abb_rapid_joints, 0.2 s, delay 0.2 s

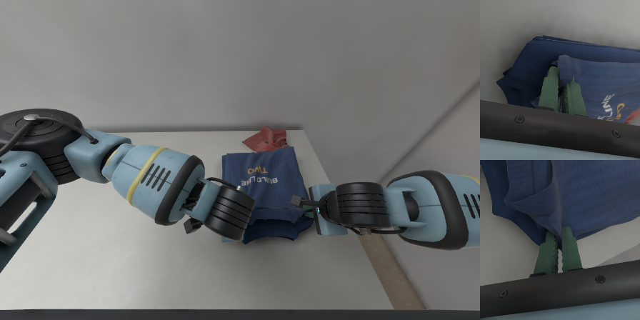R joints 105 55 -96 138 -130 80 -7, 421 -200 871, 42 4 -91, 91 6 42, 7. L joints 118 14 -107 123 59 -86 27, 410 23 870, 42 3 -91, 91 6 42, 7. Torso joints 410. Base. Head 0 46. Camera 192 0 1318, 70 0 -72, 0 -100 0
T_ROB_R: MoveAbsJ [105.0,55.2,-96.1,137.8,-130.3,80.2,-6.9], vmax, fine, tool0;
T_ROB_R: g_MoveTo 7.2;
T_ROB_L: MoveAbsJ [117.8,14.3,-107.1,122.7,59.3,-85.7,26.8], vmax, fine, tool0;
T_ROB_L: g_MoveTo 6.9;
Set_torso [410.3];
Set_base [0.0,0.0,0.0];
Set_head [0.1,45.7];

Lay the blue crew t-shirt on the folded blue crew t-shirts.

T_ROB_R: MoveAbsJ [106.0,52.8,-94.6,133.5,-118.4,81.6,-10.2], vmax, fine, tool0;
T_ROB_R: g_MoveTo 4.8;
T_ROB_L: MoveAbsJ [116.6,17.6,-104.6,119.7,67.9,-82.0,18.7], vmax, fine, tool0;
T_ROB_L: g_MoveTo 4.3;
Set_head [0.1,45.8];
